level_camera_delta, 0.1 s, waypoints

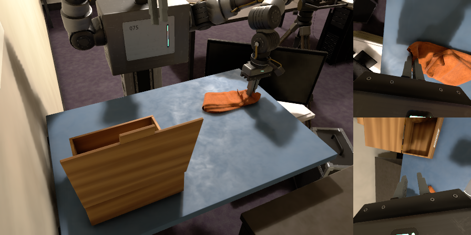R -45 290 732, 10 81 -58, -68 48 55, 26. L 291 637 879, -7 100 -4, -88 -8 -47, 4. Base. Camera 652, 0 66 75, 100 0 0

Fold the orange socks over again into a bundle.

R501500500500500500500 L495492498501500499499 B500500500
